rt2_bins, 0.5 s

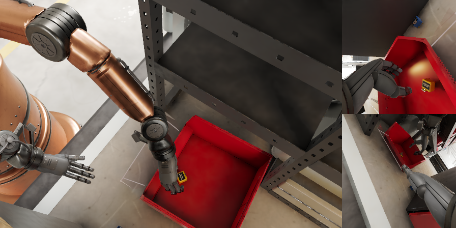R 392 54 649, 6 3 -100, 92 38 6, 22, tips 46 87 63, 22 118 84, 4 126 90, -15 122 82. L 677 216 681, 27 27 -92, -54 84 9, 44, tips 12 -11 105, 18 -67 105, 3 -68 105, -11 -68 102. Camera 779 47 1554, -24 34 -91, 82 58 0

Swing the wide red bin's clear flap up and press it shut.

0 146 182 79 128 128 120 184 128 128 128 128 128 128 128 128 128 128 128 128 115 62 154 112 130 76 114 128 128 128 128 128 128 128 128 128 128 128 128
